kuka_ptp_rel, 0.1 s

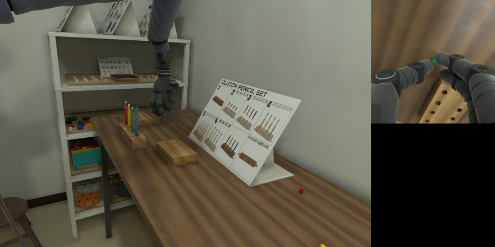R joints 106 4 -120 81 -64 20 -23, 840 97 77, 1 -1 -100, -99 -16 -1, 7, tips 0 -12 177, 15 12 178, -15 22 178. Torso joints 628. Base. Camera 178 -846 412, 62 72 -32, 77 -64 5

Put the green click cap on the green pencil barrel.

PTP_REL {A1 1.13, A2 1.52, A3 1.02, A4 3.52, A5 -0.61, A6 -0.50, A7 1.68}
GRIP(0.0)
